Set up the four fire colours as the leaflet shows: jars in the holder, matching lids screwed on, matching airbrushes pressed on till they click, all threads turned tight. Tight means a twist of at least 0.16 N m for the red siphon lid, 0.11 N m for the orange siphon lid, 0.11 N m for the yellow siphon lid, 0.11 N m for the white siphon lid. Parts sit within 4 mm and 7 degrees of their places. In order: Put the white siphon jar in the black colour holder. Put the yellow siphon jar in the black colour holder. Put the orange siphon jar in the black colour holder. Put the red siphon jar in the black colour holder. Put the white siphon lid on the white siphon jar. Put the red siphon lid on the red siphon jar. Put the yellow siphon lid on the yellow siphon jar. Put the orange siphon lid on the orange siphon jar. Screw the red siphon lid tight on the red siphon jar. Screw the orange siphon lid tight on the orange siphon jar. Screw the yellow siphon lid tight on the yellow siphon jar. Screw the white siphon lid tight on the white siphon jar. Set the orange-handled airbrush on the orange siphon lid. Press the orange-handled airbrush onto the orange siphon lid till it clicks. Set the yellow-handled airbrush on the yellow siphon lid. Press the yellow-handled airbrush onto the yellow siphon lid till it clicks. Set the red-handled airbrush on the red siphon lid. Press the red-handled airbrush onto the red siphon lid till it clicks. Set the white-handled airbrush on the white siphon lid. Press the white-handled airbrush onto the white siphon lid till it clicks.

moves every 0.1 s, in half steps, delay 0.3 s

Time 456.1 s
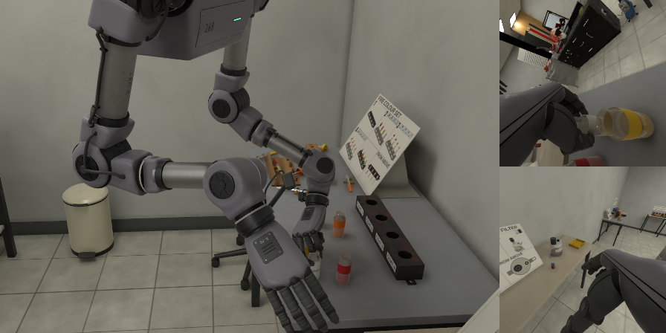C525 R536629404545588514529500404096t515488623i526605624m505606625r484606622l460602603e439599464 L553693521533589469570500572029t515476624i523430625m505432625r489460563l473462557e494602568

L500498500
L501476503r500499497l500499498
L501452507500496500500
L509436525500488500500
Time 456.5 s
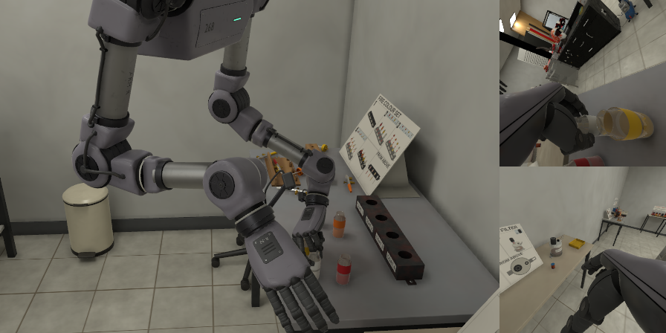C525 R536629404545588514529500404096t515488623i526605624m505606625r484606622l460602603e439599464 L553693521533589469570500572029t515476624i522431625m505433626r489460559l473462555e494602568

L519432544500480500500r500499499l500499498
L548440551500474500500
L574452544499470502500
L597466532498470499500
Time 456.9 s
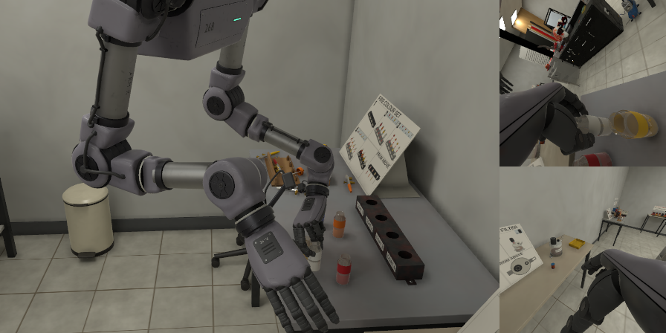C525 R536629404545588514530500404096t515488623i526605624m505606625r484606622l460602603e439599464 L554683524534589471565500576029t515476624i522431625m505433626r488459557l473461553e488599576

L604476522498474499500
L607486512500478500500
L609490504500478500500
L612496499500480500500
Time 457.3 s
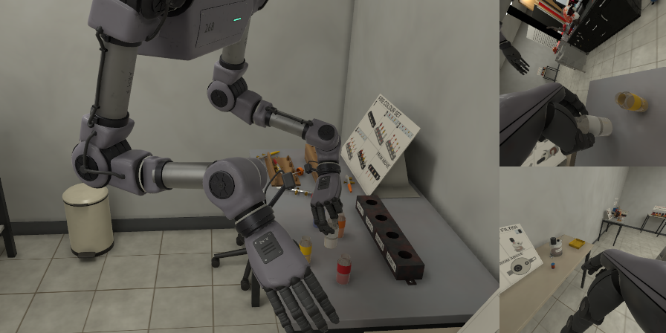C525 R536629404545588514530500404096t515488623i526605624m505606625r484606622l460602603e439599464 L570674533539589478548500588029t515476624i522431625m505433626r488458556l472461551e497598585

L607502496500484500500
L609504493501486498500
L604508488501486498500
L586512488500488500500
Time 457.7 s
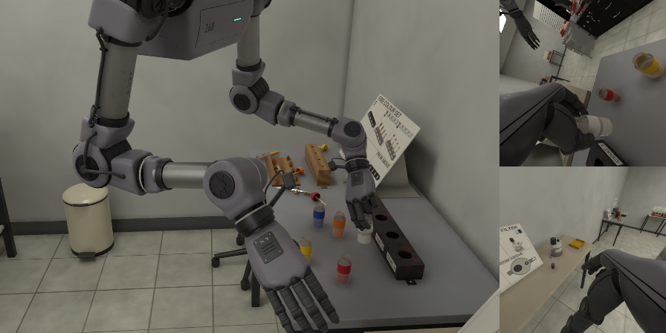C525 R536629404545588514529500404096t515488623i526605624m505606625r484606622l460602603e439599465 L593672534541590484535501594029t515476624i522431625m505433626r488458556l472461551e514600582

L564518491500492500500
L536528497501494498500
L516534500
L503524499
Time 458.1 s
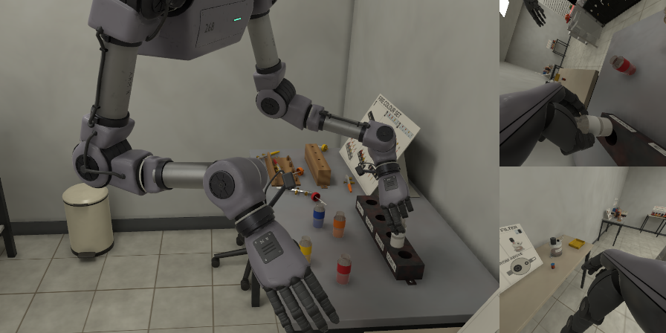C525 R537629404545588514529500404096t515488623i526605624m505606625r484606622l460602603e439599465 L613675532542590487526501596029t515476624i522431625m505433626r488458556l472461551e531599573

L500508500
hold
hold
L500500500
